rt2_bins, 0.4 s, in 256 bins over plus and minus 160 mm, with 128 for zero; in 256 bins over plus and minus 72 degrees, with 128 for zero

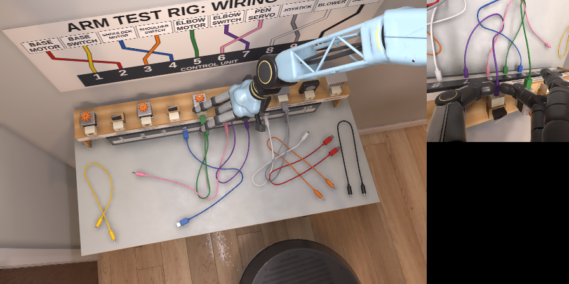R 721 174 148, 2 37 -93, 9 92 37, 6, tips 0 -17 158, 30 95 176, 0 12 160, -30 108 170. Base. Camera 361 338 1157, 28 -8 -96, -27 -96 0

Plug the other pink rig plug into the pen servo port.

0 101 156 147 119 127 160 213 128 119 128 128 145 119 128 137 128 128 137 122 128 128 128
